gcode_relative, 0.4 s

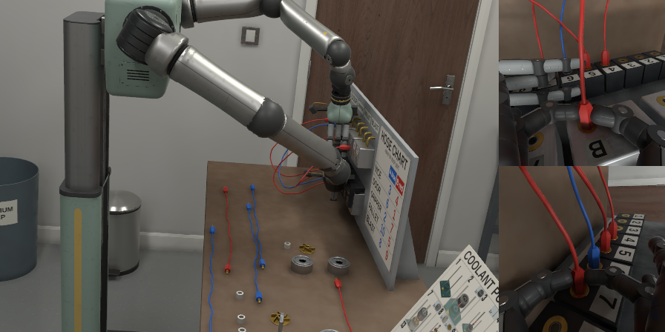R 648 114 85, 16 87 -47, 0 48 88, 7, tips 0 -17 129, 23 78 145, 0 8 130, -23 77 145. L 649 145 214, 12 25 -96, 17 95 26, 8, tips 0 17 126, 23 -87 141, 0 -9 128, -23 -78 145. Base. Camera 235 -1805 818, 7 94 -34, 100 -4 9

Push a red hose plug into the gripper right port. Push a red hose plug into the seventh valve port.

T1 G91 G1 X-2.5 Y0.5 Z-0.3 A0.0 B0.0 C0.0 S0.0
T2 G91 G1 X-2.8 Y-0.3 Z-0.2 A0.0 B0.0 C0.0 S0.0
